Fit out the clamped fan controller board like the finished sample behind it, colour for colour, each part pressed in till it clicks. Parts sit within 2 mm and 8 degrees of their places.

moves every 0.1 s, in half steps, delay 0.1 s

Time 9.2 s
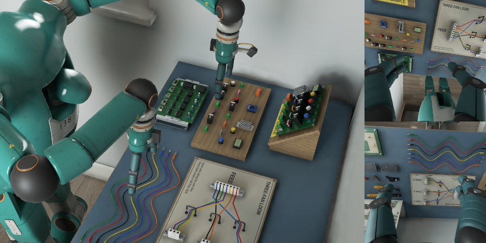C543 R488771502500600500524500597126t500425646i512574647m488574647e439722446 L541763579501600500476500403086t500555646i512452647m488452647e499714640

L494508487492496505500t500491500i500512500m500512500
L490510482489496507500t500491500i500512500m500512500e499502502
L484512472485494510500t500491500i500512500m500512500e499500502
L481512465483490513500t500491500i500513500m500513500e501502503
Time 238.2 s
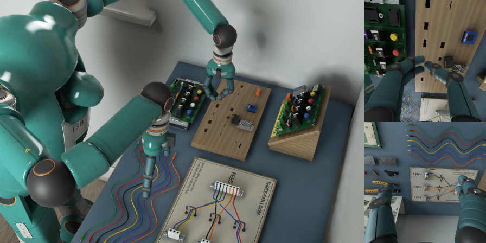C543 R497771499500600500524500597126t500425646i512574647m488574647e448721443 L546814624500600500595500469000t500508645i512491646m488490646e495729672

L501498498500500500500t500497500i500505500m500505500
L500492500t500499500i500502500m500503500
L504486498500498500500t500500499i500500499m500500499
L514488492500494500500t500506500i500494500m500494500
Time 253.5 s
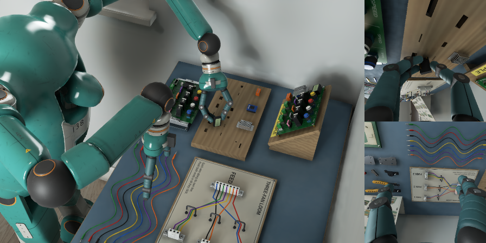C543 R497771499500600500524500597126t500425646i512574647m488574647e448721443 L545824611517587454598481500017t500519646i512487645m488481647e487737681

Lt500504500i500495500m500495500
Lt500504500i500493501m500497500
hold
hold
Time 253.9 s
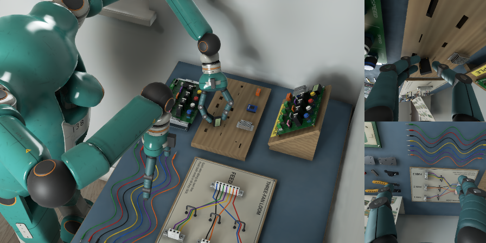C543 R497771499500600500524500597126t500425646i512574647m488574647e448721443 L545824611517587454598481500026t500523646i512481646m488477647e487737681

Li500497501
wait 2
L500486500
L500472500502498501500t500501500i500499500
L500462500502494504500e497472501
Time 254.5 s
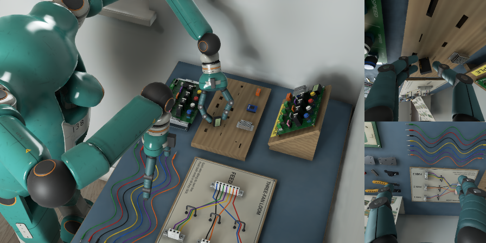C543 R497771499500600500524500597126t500425646i512574647m488574647e448721443 L545823610517587454598481500029t500523646i512478647m488477647e487736681

L501462498504486509500
L502474497509466519500
L502488497515446530500
L501494494519432535500
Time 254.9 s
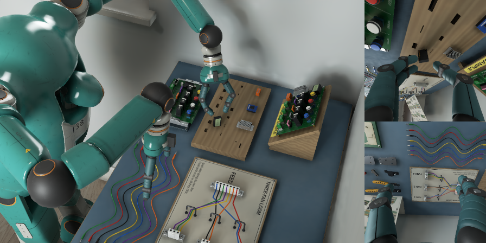C543 R497771499500600500524500597126t500425646i512574647m488574647e448721443 L545816610516590460599489513030t500524646i512477647m488477647e488731680

L501494494522426534500
L502494492525424529500e539480449
L502496492527422525500e541482443
L501498491528418519500e538488439
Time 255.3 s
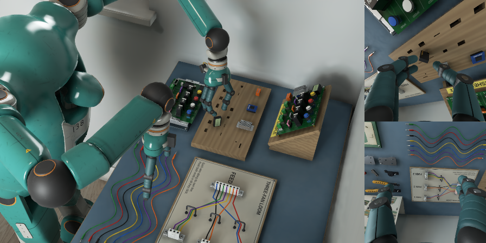C543 R497771499500600500524500597126t500425646i512574647m488574647e448721443 L545815610509598481579505562030t500524646i512477647m488477647e495728672

L502496489530418516500e535490437
L502498489532418509500e535494433
L501502491532420505500e534498432
L503500490535420500500e531498428
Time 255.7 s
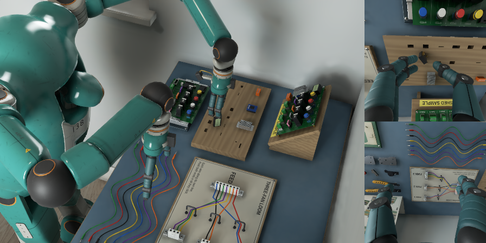C543 R497771499500600500524500597126t500425646i512574647m488574647e448721443 L545815608500600505529495596030t500524646i512477647m488477647e503725658

L504500489535420495500e527502423
L502502489537420489500
L502500489539422486500
L499506490541424482500
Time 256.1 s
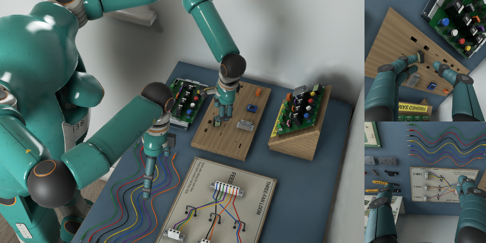C543 R497771499500600500524500597126t500425646i512574647m488574647e448721443 L546814607493595529470470591030t500524646i512477647m488477647e509726642

L501506491541428478500
L502506492542432472500e507522418
L501508494544434468500e503528416
L502506492544440465500e499536423
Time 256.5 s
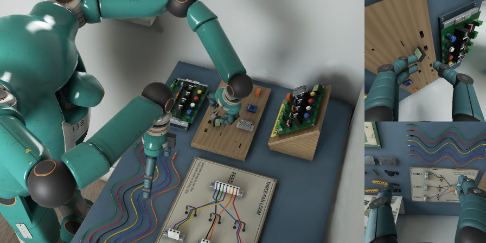C543 R497771499500600500524500597126t500425646i512574647m488574647e448721443 L546816605485585551424457549030t500524646i512477647m488477647e511731625

L501510494540446468500e496542432
L502506497532460473500
L501506498524472479500
L500512500514484488500
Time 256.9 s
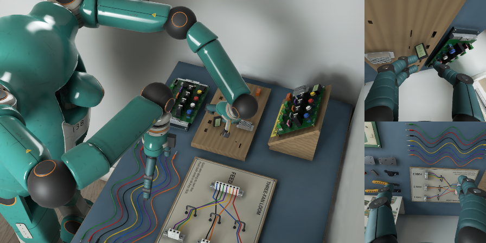C543 R497771499500600500524500597126t500425646i512574647m488574647e448722443 L546817604479572567405470503030t500524646i512477647m488477647e511739610

L498518499506494494500
L500514500
hold
L500500500500500500500
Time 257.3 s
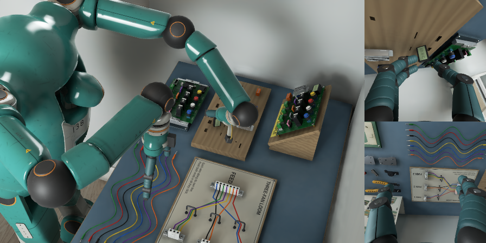C543 R497771499500600500524500597126t500425646i512574647m488574647e448721443 L546819604478568570403476494030t500524646i512477647m488477647e510743607

hold
L500502500
L499510502
L496518502
L496518502
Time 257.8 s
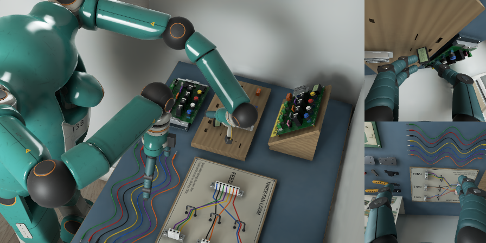C543 R497771499500600500524500597126t500425646i512574647m488574647e448721443 L546821605478568570403476494030t500524646i512477647m488477647e510744607

L500514500
L502510501
L500508500
hold
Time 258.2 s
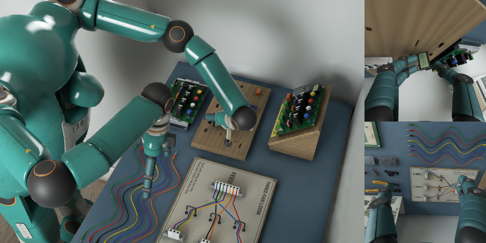C543 R497771499500600500524500597126t500425646i512574647m488574647e448721443 L546824605478568569403476494030t500524646i512477647m488477647e509746606

L500502500
Lt500495500i500505500m500506500
Li500506500
Lt500495500m500506500
Lt500495500i500506500m500506500
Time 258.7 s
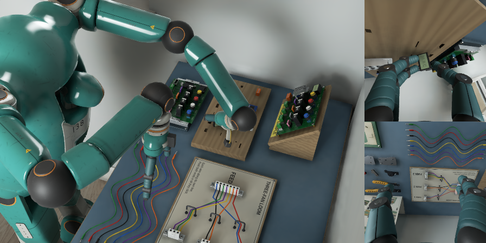C543 R497771499500600500524500597126t500425646i512574647m488574647e448721443 L546824605478568570403476494023t500521646i512480647m488481647e509747606

Lt500499500i500502500m500502500
Lt500494498i500505498m500506498
Lt500487495i500509496m500510496
Lt500483493i500512495m500513494
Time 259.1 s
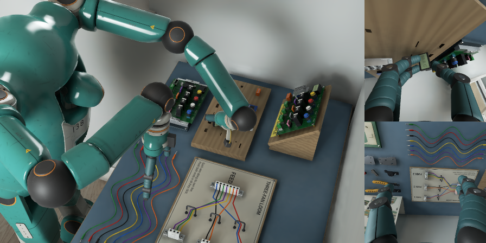C543 R497771499500600500524500597126t500425646i512574647m488574647e448721443 L546824605478568570403476494019t500520646i512483647m488483648e509747606

Lm500514494
Lt500485494m500518493
Li500502500
hold
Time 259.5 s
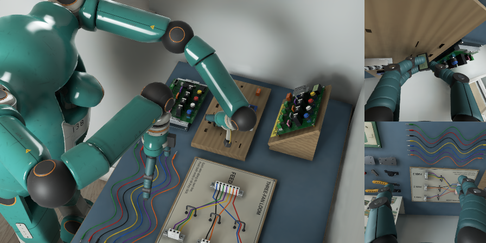C543 R497771499500600500524500597126t500425646i512574647m488574647e448721443 L546824605478569570403476494011t500516644i512492643m488482647e509747606

hold
L500488500
L500478500499502502500
L501478503495510509500m500520492
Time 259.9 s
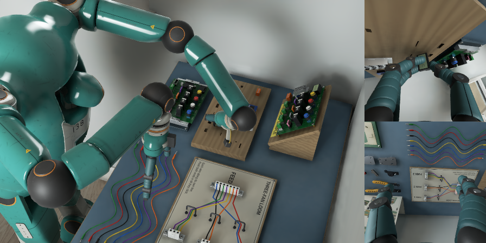C543 R497771499500600500524500597126t500425646i512574647m488574647e448722443 L545823605478568570403476494011t500515644i512492644m488482647e510746606

L499486506494520518500
L499492506494526522500
L498496508493528524500
L498496508491528523500e503482511
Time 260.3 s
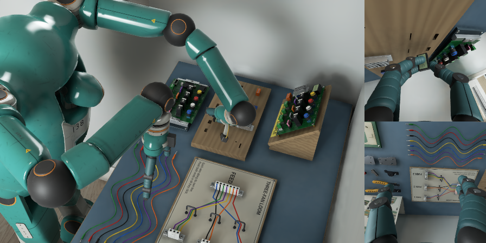C543 R497771499500600500524500597126t500425646i512574647m488574647e448721443 L545820606480569570406465507011t500515644i512492644m488482647e510742609

L498496508491528523500
L497496510493528524500
L496498511493528524500
L496496511494528522500t500487495i500500501
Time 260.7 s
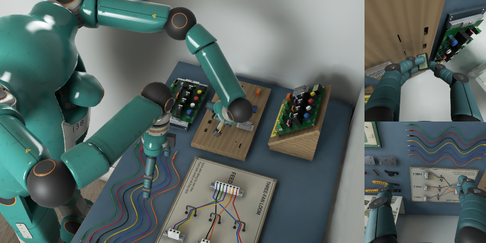C543 R497771499500600500524500597126t500425646i512574647m488574647e448721443 L545819607483570570418451529011t500515644i512492644m488482647e511739612

L497494512494528522500
L496496514495528525500
L495496516495530525500
L495496516496530523500
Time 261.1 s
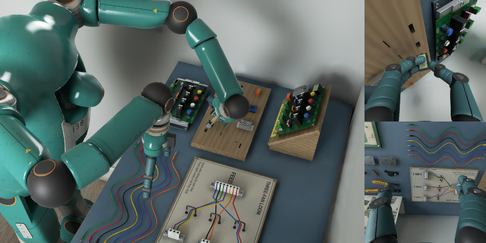C543 R497771499500600500524500597126t500425646i512574647m488574647e448721443 L544818610486570570436440547011t500515645i512492644m488482647e511736616

L497496517496528523500
L497496517496528523500e500484516
L494496518496528523500e501482517
L494496518496528523500e500486519
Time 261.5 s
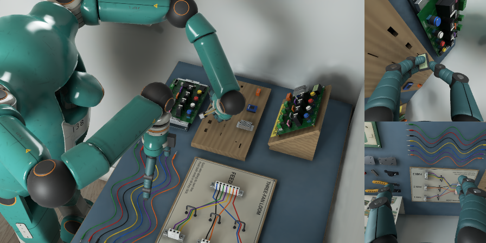C543 R497771499500600500524500597126t500425646i512574647m488574647e448721443 L543817614489570570459432561011t500515645i512492645m488482647e512734621

L496496519496528523500
L496494519496528523500
L493498519497528524500m500521491
L493498519497530524500
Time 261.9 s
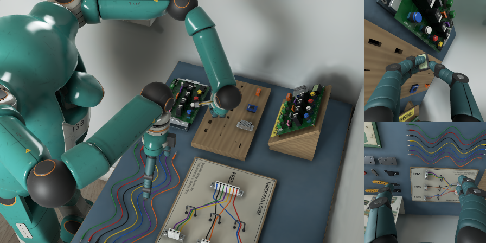C543 R497771499500600500524500597126t500425646i512574647m488574647e448721443 L542816618492571570486430570011t500515645i512492645m488482647e511731625

L495496520497530524500
L495496520497528524500
L495496520498528522500
L495496520498530522500
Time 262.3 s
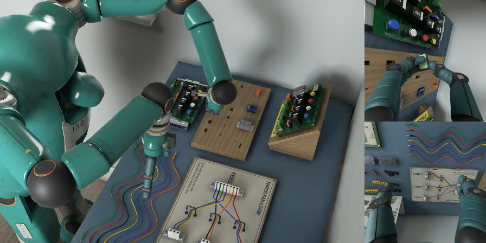C543 R497771499500600500524500597126t500425646i512574647m488574647e448721443 L541816622495571570514431571011t500515645i512492644m488482647e511729630

L494496522497528524500
L494498522500528523500e495486516
L495498520500528523500e496486514
L494498518500528523500e495488516
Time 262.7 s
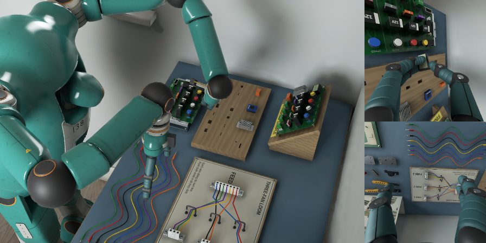C543 R497771499500600500524500597126t500425646i512574647m488574647e448721443 L540815627499571570541436565011t500515645i512492644m488482647e510726635

L495498520500530523500
L495496520498530522500
L492500521500528523500
L495500520500528523500
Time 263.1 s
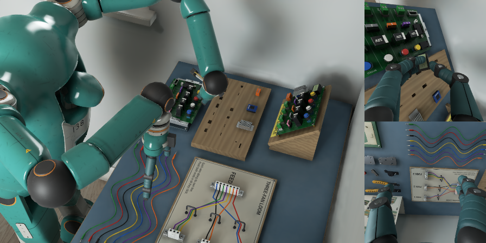C543 R497771499500600500524500597126t500425646i512574647m488574647e448721443 L539814631502571570565446553011t500515645i512492644m488482647e509724639

L496498519500530523500
L494498518500530523500
L493500519502530524500i500499501
L495500520503528523500
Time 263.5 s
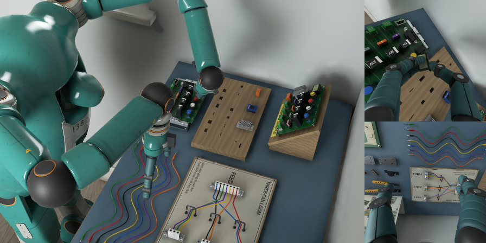C543 R497771499500600500524500597126t500425646i512574647m488574647e448721443 L538814635505572570584459536011t500515645i512492644m488482647e508722643

L496500519503528523500
L495500516503528523500e495488509
L496500514503530523500
L496500514503530523500
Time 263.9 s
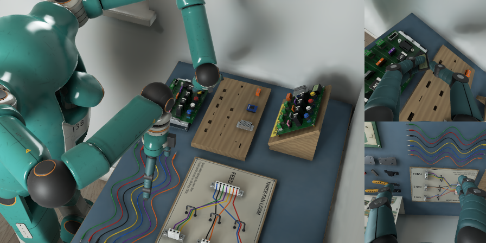C543 R497771499500600500524500597126t500425646i512574647m488574647e448721443 L537814639508571570595474516011t500515645i512492645m488482647e507721646

L495502516503528523500t500488495i500498500m500520491e494510526
L496502514503528523500e493512528
L496504514505528524500
L497502512505530524500i500499500m500521491
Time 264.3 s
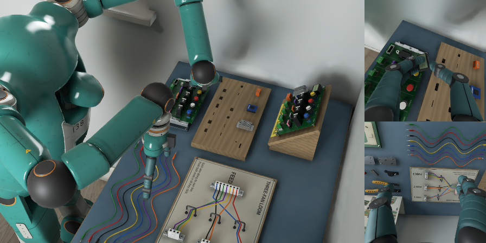C543 R497771499500600500524500597126t500425646i512574647m488574647e448721443 L536815643511571569599493491011t500515645i512491645m488482647e505721650

L496504511505530524500
L497504510503530523500
L498504508505528524500e496504514
L498504508506528522500e497510517
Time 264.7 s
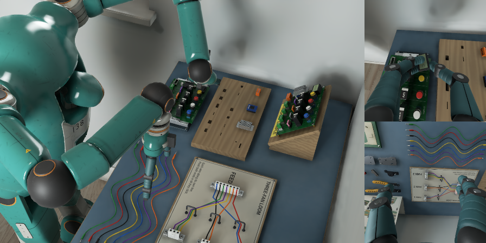C543 R497771499500600500524500597126t500425646i512574647m488574647e448721443 L535815645514571569595509471012t500515645i512491645m488482647e505721652

L496508507506528522500e497508512
L500512504505526519500
L500520504504520514500
L498530503502510508500
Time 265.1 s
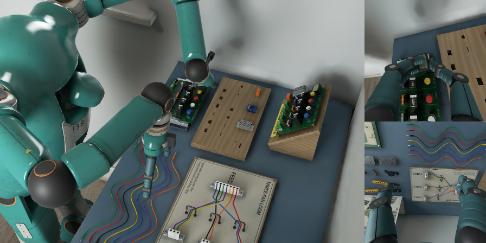C543 R497771499500600500524500597126t500425646i512574647m488574647e448721443 L535817646517571569585525453012t500515645i512491645m488482647e504723654

L499530502
L501518498
hold
hold
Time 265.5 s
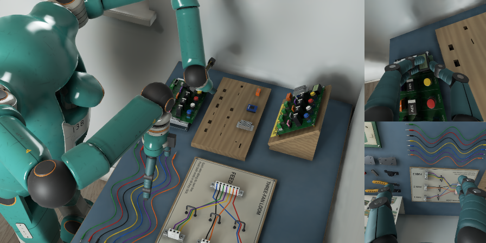C543 R497771499500600500524500597126t500425646i512574647m488574647e448722443 L535823647517571569582529450012t500515645i512491645m488482647e505726653

hold
L499504502503504499500
L499508502503506499500
L498508499
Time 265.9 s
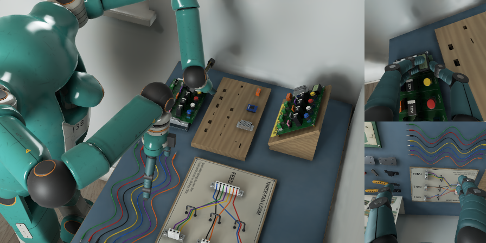C543 R497771499500600500524500597126t500425646i512574647m488574647e448721443 L535823647519570569581529449012t500515645i512491645m488482647e505726653

L499506497500502500500
L500506500
L500506500503500499500
L500506500
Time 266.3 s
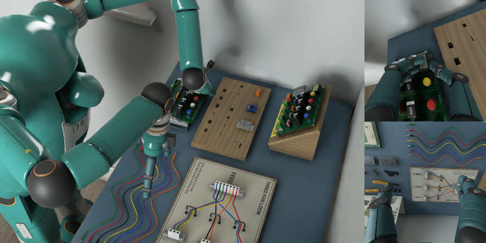C543 R497771499500600500524500597126t500425646i512574647m488574647e448722443 L535824647520570569580529448012t500515645i512491644m488482647e506727652

hold
L499504502500500500500m500522490
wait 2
L499508502
L499510502
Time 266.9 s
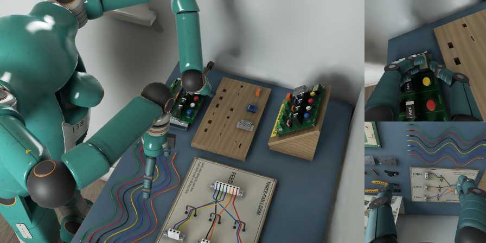C543 R497771499500600500524500597126t500425646i512574647m488574647e448722443 L535824646520568570580529448012t500516645i512491644m488482647e506728651

L499510502
L499512502i500500501m500520491
hold
hold
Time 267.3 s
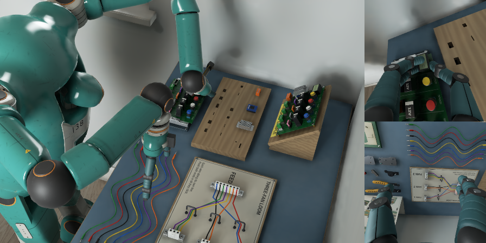C543 R497771499500600500524500597126t500425646i512574647m488574647e448722443 L535825646521568570580529448012t500515645i512490644m488482647e506728651

L498512503495500501500
L496514502491500504500
L496516502491500504500
L496516502491500504500t500486494i500506499m500516495
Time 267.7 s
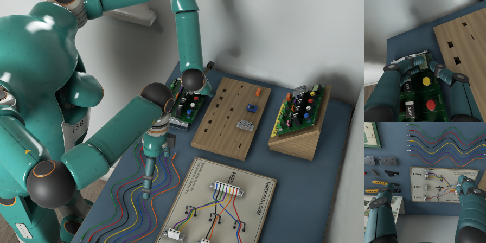C543 R496771499500600500524500597126t500425646i512574647m488574647e448722443 L535825646520570569580529447012t500516645i512490644m488482647e506728652

L496516502492500502500
hold
hold
L496516502492500505500
